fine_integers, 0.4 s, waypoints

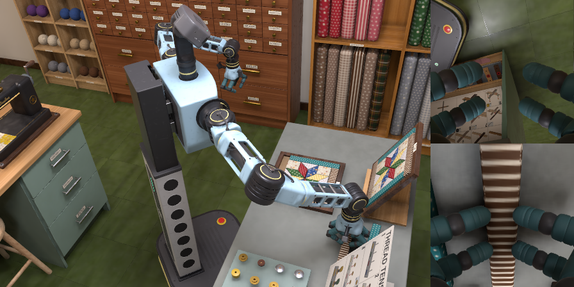R 349 -568 6, 0 0 -100, -69 72 0, 16, tips 19 -16 108, 19 16 108, -19 16 108, -19 -16 108. L 355 338 85, 0 0 -100, 88 48 0, 30, tips 19 23 109, 19 -23 109, -19 -23 109, -19 23 109. Base. Camera -296 -1291 1250, 23 73 -64, 92 -38 -10
34859,-56833,579,11758,-29091,-10,1621,1853,-1638,10811,1857,1603,10842,-1857,1608,10810,-1857,-1637,10826,35473,33771,8498,-16081,-26966,41,3009,1854,2337,10865,1857,-2292,10912,-1857,-2292,10941,-1857,2316,10906,0,0,0

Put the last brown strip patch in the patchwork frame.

34481,-52898,4710,11763,-29094,-6,88,1853,-1100,10681,1857,916,10514,-1857,922,10567,-1857,-899,10496,35436,33788,8515,-16083,-26970,34,2981,1854,2341,10859,1857,-2275,10905,-1857,-2272,10937,-1857,2251,10903,-2,-9,3
